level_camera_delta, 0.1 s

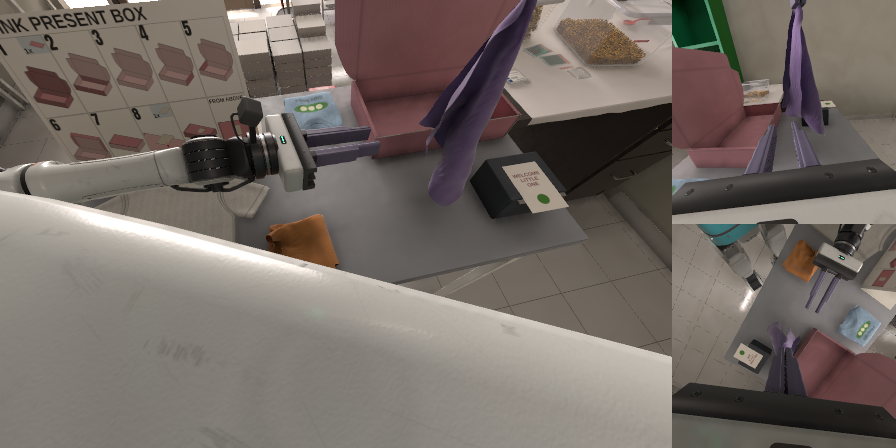R 189 92 318, 0 100 1, -58 -1 81, 2. L 56 311 333, 92 17 35, 35 -1 -93, 28. Base. Head 15 62. Camera 1264, 0 88 47, 100 0 0

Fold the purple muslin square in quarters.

R500500500500500500498 L508497505500505500500 B500500500
